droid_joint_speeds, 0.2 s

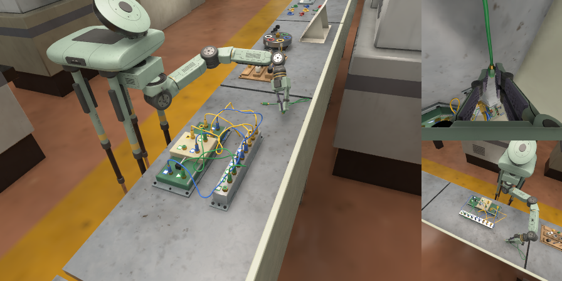R joints -67 107 101 66 31 73 -67, 821 222 75, 30 -58 -76, 91 -6 41, 14. Torso joints 595. Base. Camera 1080 -1011 893, -38 68 -63, 90 43 -9

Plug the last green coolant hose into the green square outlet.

[-0.13, 0.04, -0.08, 0.70, 0.01, -1.09, -0.50, 1.00, 0.000, 0.000, 0.000, 0.00]
